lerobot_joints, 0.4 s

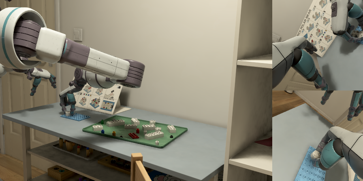R joints 92 43 -84 104 78 -50 -19, 662 -32 33, 1 -4 -100, 24 97 -4, 17, tips 22 31 153, 23 81 155, 9 56 79. L joints 77 52 -67 129 13 -74 40, 679 148 142, 40 26 -88, -84 48 -24, 119, tips 22 14 152, 30 -130 154, 6 -130 154. Torso joints 430. Camera -1048 -1081 567, 92 34 -20, 35 -94 3
{"right_j1.pos": 92.3, "right_j2.pos": 42.6, "right_j3.pos": -84.1, "right_j4.pos": 104.1, "right_j5.pos": 78.4, "right_j6.pos": -49.5, "right_j7.pos": -18.5, "right_grip.pos": 14, "right_thumb_x.pos": 22.0, "right_thumb_y.pos": 31.1, "right_thumb_z.pos": 153.1, "right_index_x.pos": 23.2, "right_index_y.pos": 80.6, "right_index_z.pos": 154.8, "right_middle_x.pos": 8.8, "right_middle_y.pos": 56.1, "right_middle_z.pos": 78.9, "left_j1.pos": 76.7, "left_j2.pos": 52.0, "left_j3.pos": -66.8, "left_j4.pos": 129.3, "left_j5.pos": 12.7, "left_j6.pos": -73.7, "left_j7.pos": 39.7, "left_grip.pos": 100, "left_thumb_x.pos": 21.6, "left_thumb_y.pos": 13.5, "left_thumb_z.pos": 151.9, "left_index_x.pos": 29.9, "left_index_y.pos": -129.7, "left_index_z.pos": 153.6, "left_middle_x.pos": 5.8, "left_middle_y.pos": -130.2, "left_middle_z.pos": 154.5, "t1.pos": 430.5}

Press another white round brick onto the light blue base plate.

{"right_j1.pos": 93.3, "right_j2.pos": 43.8, "right_j3.pos": -83.1, "right_j4.pos": 105.4, "right_j5.pos": 79.6, "right_j6.pos": -51.0, "right_j7.pos": -18.5, "right_grip.pos": 23, "right_thumb_x.pos": 22.0, "right_thumb_y.pos": 23.3, "right_thumb_z.pos": 153.2, "right_index_x.pos": 22.2, "right_index_y.pos": 90.6, "right_index_z.pos": 154.4, "right_middle_x.pos": 8.8, "right_middle_y.pos": 55.1, "right_middle_z.pos": 85.0, "left_j1.pos": 76.7, "left_j2.pos": 52.0, "left_j3.pos": -66.8, "left_j4.pos": 129.4, "left_j5.pos": 12.7, "left_j6.pos": -73.7, "left_j7.pos": 39.8, "left_grip.pos": 100, "left_thumb_x.pos": 21.6, "left_thumb_y.pos": 13.5, "left_thumb_z.pos": 151.9, "left_index_x.pos": 29.9, "left_index_y.pos": -129.7, "left_index_z.pos": 153.6, "left_middle_x.pos": 5.8, "left_middle_y.pos": -130.2, "left_middle_z.pos": 154.5, "t1.pos": 430.6}
